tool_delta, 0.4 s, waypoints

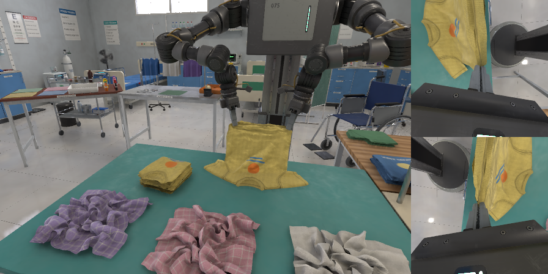R 127 316 956, 21 98 -6, 13 -9 -99, 3. L 349 316 901, -21 98 6, 56 7 83, 2. Base. Camera 1277, 0 37 93, 100 0 0

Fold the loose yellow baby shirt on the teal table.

R518508460497507511497 L497501455502507490498 B500500500
